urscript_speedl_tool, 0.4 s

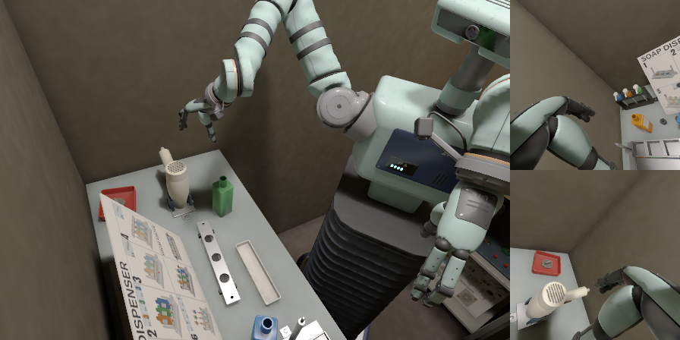R -103 478 622, -1 100 -1, -89 -1 46, 81, tips 12 -8 104, 18 86 105, 4 86 106. L 247 328 196, 0 100 0, 43 0 90, 81, tips 13 10 103, 18 -89 104, 3 -89 105. Base. Camera 767, 6 69 72, 100 -9 0

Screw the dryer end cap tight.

speedl(in_tool([-0.029, -0.047, -0.001, 0.01, 0.00, -0.24]), a=5) # right
rq_move(0) # right
set_thumb([0.000, 0.000, 0.000]) # right
set_index([0.000, 0.000, 0.000]) # right
set_middle([0.000, 0.000, 0.000]) # right
speedl(in_tool([0.000, -0.001, 0.000, 0.00, 0.00, 0.00]), a=5) # left
rq_move(0) # left
set_thumb([0.000, 0.000, 0.000]) # left
set_index([0.000, 0.000, 0.000]) # left
set_middle([0.000, 0.000, 0.000]) # left
set_base([0.000, 0.000, 0.000])
